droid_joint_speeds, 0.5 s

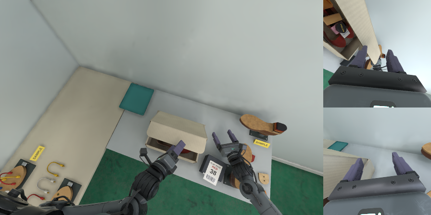R joints 9 48 -57 87 15 4 -134, 511 -229 999, 81 46 -35, 49 -87 -1, 80. L joints -17 17 -64 128 53 -32 -124, 332 -11 1152, 83 -31 -47, 34 -39 86, 54. Torso joints 681. Base. Head 20 66. Camera 216 20 1791, 38 14 -91, 34 -94 0

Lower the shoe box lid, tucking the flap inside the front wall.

[0.91, -0.50, -0.27, -0.87, -1.10, -0.07, -0.04, 0.15, 0.20, -0.65, 0.14, -0.28, 0.21, -0.39, -0.05, 0.43, 0.000, 0.000, 0.000, 0.000, 0.00, 0.00]
